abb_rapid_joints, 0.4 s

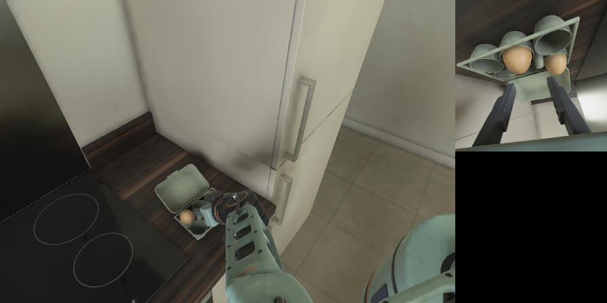R joints -21 81 -58 117 -24 -31 100, 521 -341 74, 39 -61 -69, 86 51 3, 46. Torso joints 336. Camera 496 119 705, -7 -73 -68, -100 9 0
MoveAbsJ [-21.3,80.5,-58.0,117.2,-24.5,-31.3,99.5], vmax, fine, tool0;
g_MoveTo 45.7;
Set_torso [335.6];

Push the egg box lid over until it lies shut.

MoveAbsJ [-17.3,80.9,-54.5,91.0,-3.4,7.8,122.1], vmax, fine, tool0;
